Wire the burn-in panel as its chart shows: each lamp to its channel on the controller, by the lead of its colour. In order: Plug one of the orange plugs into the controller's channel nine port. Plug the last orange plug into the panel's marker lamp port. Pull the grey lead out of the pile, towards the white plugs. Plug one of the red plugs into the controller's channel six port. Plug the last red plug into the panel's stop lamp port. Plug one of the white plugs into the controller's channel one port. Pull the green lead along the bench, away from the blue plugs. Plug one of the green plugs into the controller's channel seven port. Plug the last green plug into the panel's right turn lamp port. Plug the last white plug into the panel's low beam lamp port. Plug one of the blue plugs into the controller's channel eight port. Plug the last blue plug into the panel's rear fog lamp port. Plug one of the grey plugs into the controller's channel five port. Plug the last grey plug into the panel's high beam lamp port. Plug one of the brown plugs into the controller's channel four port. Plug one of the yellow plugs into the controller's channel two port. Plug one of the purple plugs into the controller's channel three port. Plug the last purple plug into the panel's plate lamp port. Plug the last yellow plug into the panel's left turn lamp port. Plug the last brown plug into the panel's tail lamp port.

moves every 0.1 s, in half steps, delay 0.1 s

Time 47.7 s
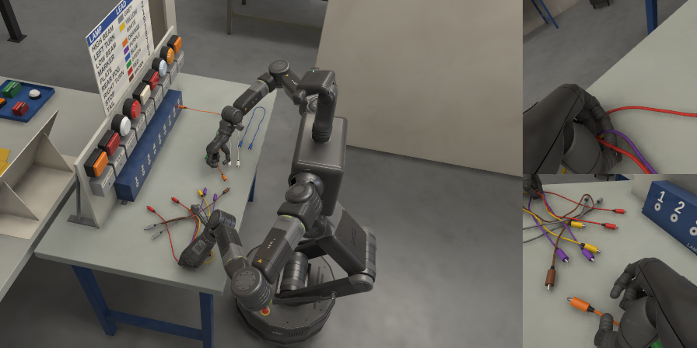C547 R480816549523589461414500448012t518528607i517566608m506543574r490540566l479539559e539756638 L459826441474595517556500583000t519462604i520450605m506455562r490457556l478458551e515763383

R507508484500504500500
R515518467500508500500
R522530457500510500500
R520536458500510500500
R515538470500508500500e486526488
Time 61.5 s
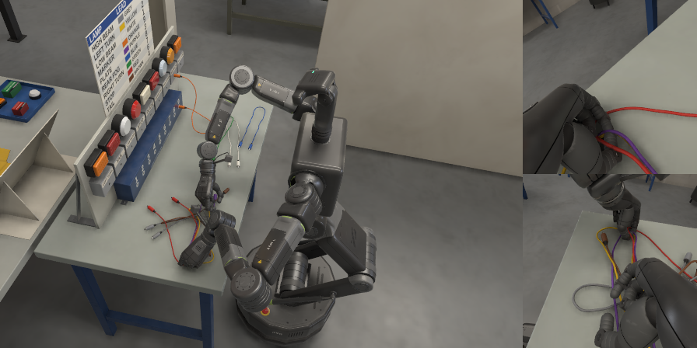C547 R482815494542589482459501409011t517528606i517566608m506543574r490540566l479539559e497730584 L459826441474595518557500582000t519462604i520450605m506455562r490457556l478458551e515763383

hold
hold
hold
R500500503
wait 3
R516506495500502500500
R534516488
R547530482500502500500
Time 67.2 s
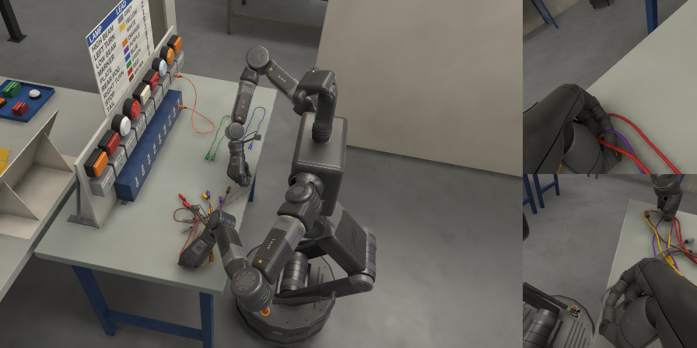C547 R511817529543589488474500403000t518539607i519551609m507545562r490543556l478543551e514726615 L459826441474595517557500582000t519462604i520450605m506455562r490457556l478458551e515763383

R518496580500486500500e563528572
R515498580502488499500e565540568
R514500581502488499500e570542562
R515500580502488499500e569544555 Le498506501
R514498578502486499500t502514491i503486490l501499500e570544549 Le500500500
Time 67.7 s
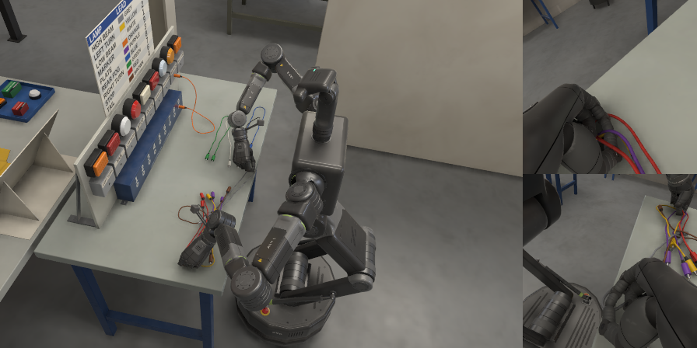C547 R516816550544589493485500401000t518539607i519551609m507545562r490543556l478543551e531733632 L459826441474595517557500583000t519462604i520450605m506455562r490457556l478458551e515763383

R510496579500486500500t502517489i504484488e567536541 Li504519486
R513502580500488497500t502513492i503487491e563540531
R511498578502488499500e564538528
R511498578502488499500t502516490i504485489e555528520
R511502578502488499500t502515490e549512517
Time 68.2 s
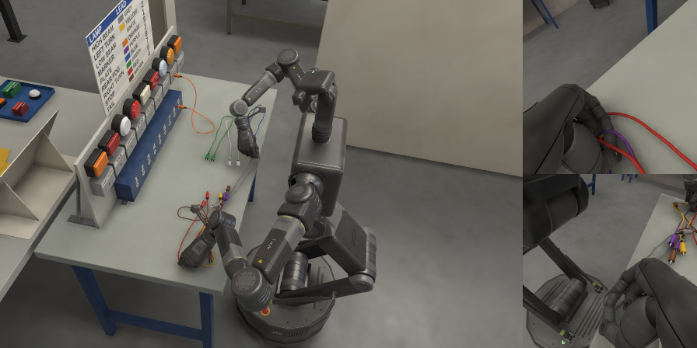C547 R519816570545589498495500400000t518539607i519551609m507545562r490543556l478542551e549744642 L459826441474595517556500583000t519462604i520450605m506455562r490457556l478458551e515763383

R510504579500488500500t502514491i503486490
R509506578500488500500t502517489i504484488
R506508577502488499500t502519487i504482486
R504510579502488499500t503521485i505481483
R504512579502490499500t503523483i505479481
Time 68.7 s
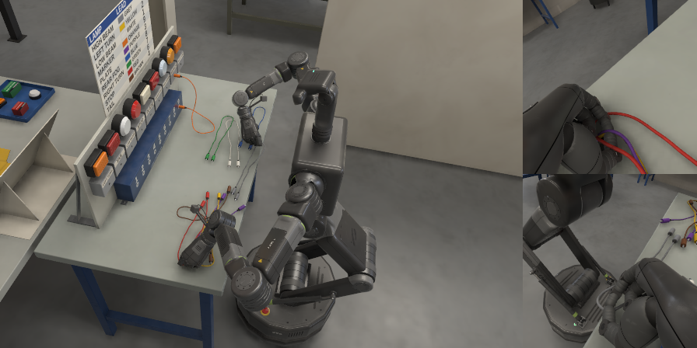C547 R523817591545589502505500400000t518539607i519551609m507545562r490543556l478542551e560747645 L459826441474595517556500583000t519462604i520450605m506455562r490457556l478458551e515763383

R503516577500490500500t504525481i506477479
R502518576500490500500
R500520574502490499500
R501518571502492499500t503522484i505480483
R501514556502494499500t503522485i505481483
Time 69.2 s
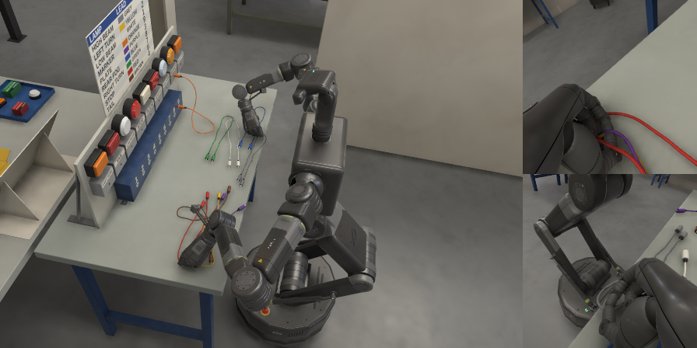C547 R524822611545589506514500401000t518539607i519550609m507545562r490543556l478542551e563749645 L459826441474595517556500583000t519462604i520450605m506455562r490457556l478458551e515763383

R500510538t503521485
R499506518t502517489i504484487
Rt502514491i503487490
hold
R499498498
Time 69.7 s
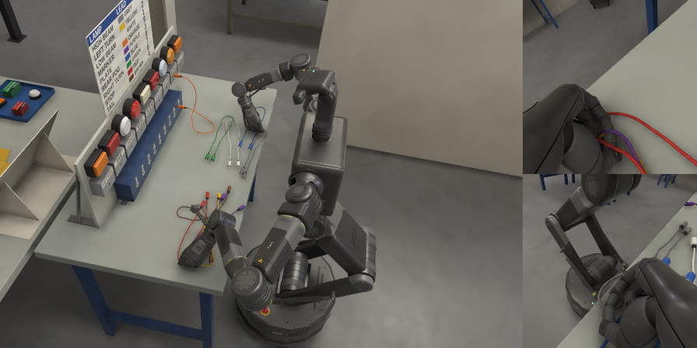C547 R524824621545589507516500401000t518539607i519551609m507545562r490543556l478542551e563750645 L459826441474595517556500583000t519462604i520450605m506455562r490457556l478458551e515763383

hold
hold
hold
R497498497
hold
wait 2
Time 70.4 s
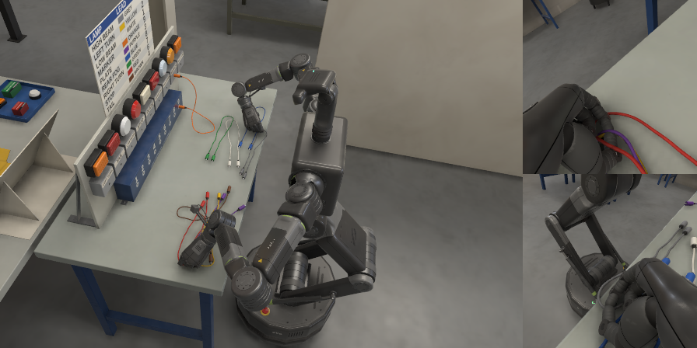C547 R524824620545589508517500401000t518539607i519551609m507545562r490543556l478542551e563750645 L459826441474595517556500583000t519462604i520450605m506455562r490457556l478458551e515763383

L499500498500500500500
hold
hold
Li504520485
R499498498498500501500
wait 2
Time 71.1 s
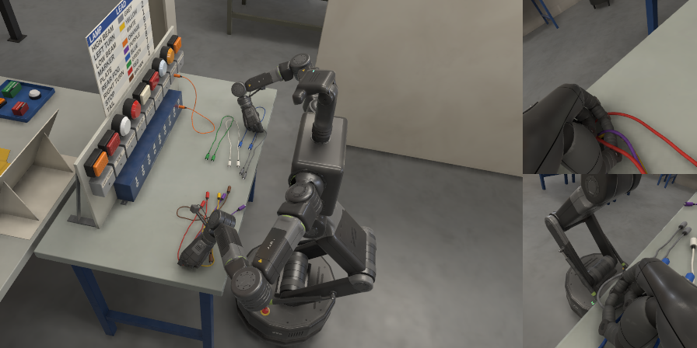C547 R524824620545589507517500401000t518539607i519551609m507545562r490543556l478542551e563750645 L459826441474595517556500583000t519462604i520450606m506455562r490457556l478458551e515763383

Lt503478486
Rt502513492i503488491m500500501 Lt502479487i504519486
Rt501507495i502495494m500500502r500499502l500499501 Lt501488493i502509493m500500503r500501502l500501501
Rt500497499i500507498m500499505r500499503l501498505 Lt499504500i498490500m500502507r500501504l501502506
Rt499490500i498514499m500498511r500498506l501497506 Lt498515503i497478502m500501509r500502505l500501505
Rt498487502i496515500m500498508l501499507 Lt498519503i497476503m500500505l500501504
Rt499492502i497509501m499500506 L500500500t498518502i497479501m500500503r500500502
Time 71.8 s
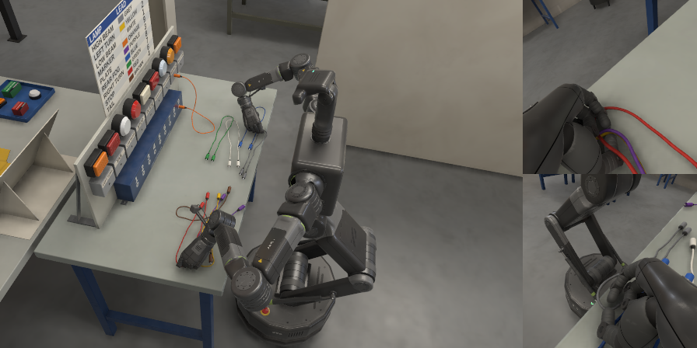C547 R524824620545589507517500401004t518533607i519561607m507543571r490541561l479539556e563750645 L459826441474595517556501583008t518469605i518435607m506457571r490459561l478460556e515763383

Rt500498499r500500502 Lt498514501i498487500m500500505r500500502l501500502
Rr500500502 Lt499510501i499491500r500500502
Ri500499500r500500502 Lt499504500i500499500m500500502r500501504l501501502
Rr500500502 Lt500496499i501507499m500500498r500501502
Rr500500502 Lt500487497i502515497m500501497r500500499l500500499
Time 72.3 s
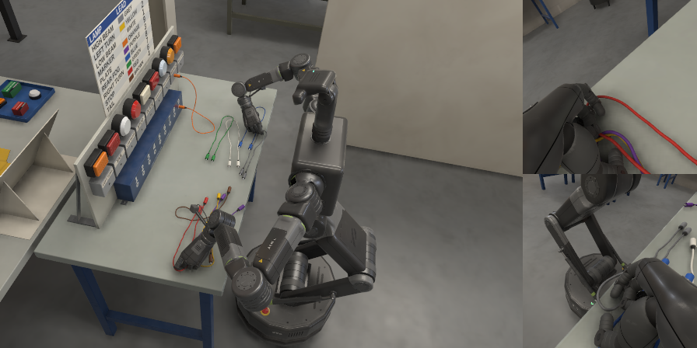C547 R524824620544589507517500401012t518528606i517566608m506544574r490541564l479539559e563750645 L459826441474595518556500583029t517482607i516420607m506457575r490460565l479461559e515763383

Lt501480494i503520493m500500497r500500497l501500497
Lt501481494i503516494m500500497r500500497
Lt500510503i499492504m500499502r500500502l500500502
Lt500517505m500500502r500500502
Lt499519505i498488505m500500502r500500502l500500502
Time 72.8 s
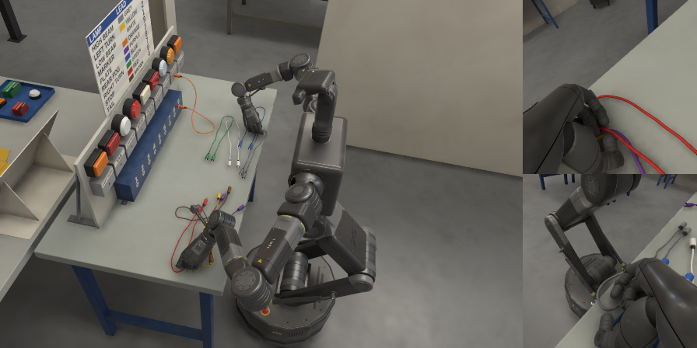C547 R524824620545589507517500401012t518528606i517566608m506544574r490541566l479539559e563750645 L459826441474595517556500583010t518470604i518433605m506457573r490460564l479461558e515763383

Lt498513502i499496501m500500501r500500502l500500501
Lt497510501
Lt498508500r500500501
Lt499506500
hold
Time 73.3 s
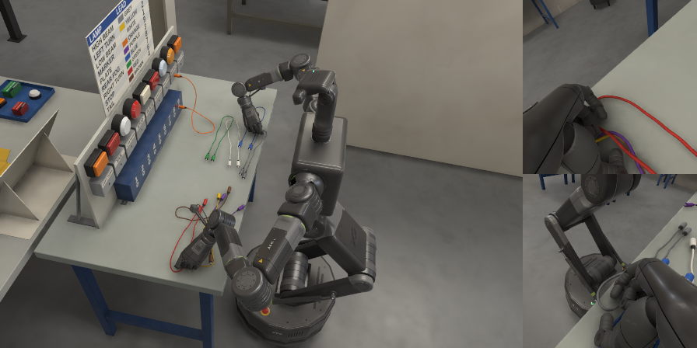C547 R524824620544589507517500401012t518528606i517566608m506544574r490541566l479539559e563750645 L459825441474595518556500583027t517483607i516426608m506457574r490460566l478461560e515763383

Lt499504499
Lt499503499
hold
R500496500 Lt500502499
R500482500 Lt500502499
R500464500
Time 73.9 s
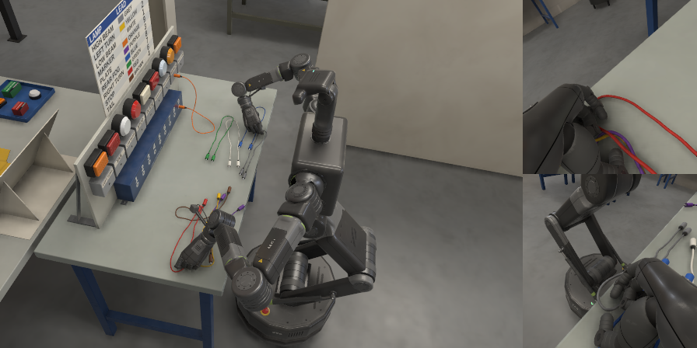C547 R524824620545589507517500401012t518528606i517566608m506544574r490541566l479539559e563750645 L459826441474595518556500583027t518483607i516426608m506457574r490460566l478461560e515763383

R499442498 Lt498501500i500501500
R499426498 L501502502t499496499i501505499m500500498r500500498l501500499
R499412498 L503490500t499492499i501508498m500500497r500500497l501500497
R499406498 L503472500t499492499i501507498m500500497r500500497
R502410499 L500444500t500501500i499495501m500500502r500500502l500500501
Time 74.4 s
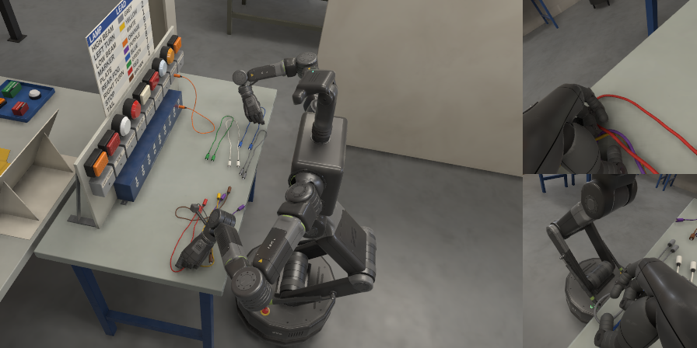C547 R524806620544589507517500401012t518528606i517566608m506544574r490541566l479539559e568748646 L459824441474595517556500583018t517477606i517432606m506457572r490460564l479461558e515763383

R502422499 L500424500t500504501r500500502
R500436500 L500408500499500498500r500500502
R500456500 L500402500
R500476500 L500406500t500501500
L499418498
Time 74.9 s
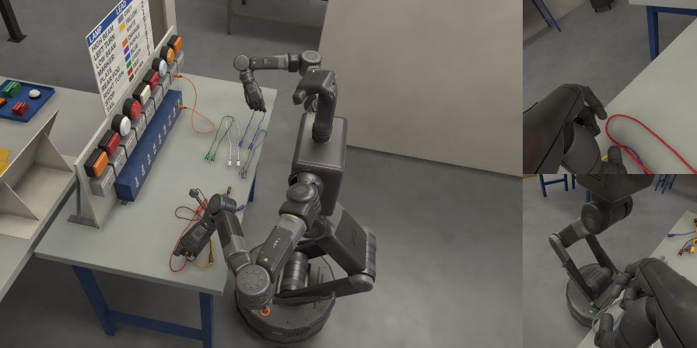C547 R524790620544589507516500401012t518528606i517566608m506544574r490541566l479539559e570745646 L459803441474595517556500583024t517480606i516426607m506457574r490460566l479461559e516757382

L499434498
L499454498
L500476500
hold
hold
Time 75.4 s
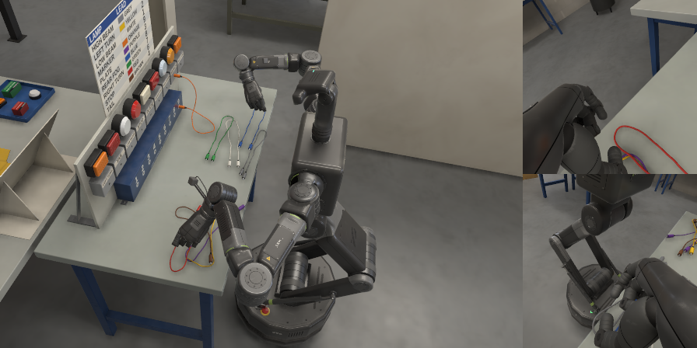C547 R524790620544589507517500401012t518528606i517566608m506544574r490541566l479539559e570745646 L459791441475595517556500583024t517480606i516426607m506457574r490460566l479461559e516754382

hold
hold
hold
L499500498
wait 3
B500505500
B500518500
B499533500
B499543500
